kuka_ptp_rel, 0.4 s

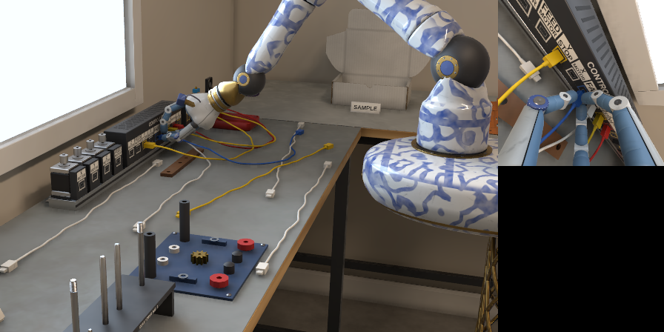R joints 26 52 18 101 -7 -25 48, 722 -102 58, 82 -1 -58, 27 -88 40, 11, tips 0 -15 145, 8 5 143, -14 9 147. Torso joints 584. Base. Camera 70 1492 527, 26 -92 -31, -96 -27 2

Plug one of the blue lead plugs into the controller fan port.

PTP_REL {A1 1.98, A2 1.11, A3 2.19, A4 -0.96, A5 -1.85, A6 0.95, A7 1.46}
GRIP(0.0)
SET_thumb({thumb_x 0.0, thumb_y 5.0, thumb_z -2.2})
SET_index({index_x -6.3, index_y -3.7, index_z -2.8})
SET_middle({middle_x 6.2, middle_y -2.9, middle_z -3.7})
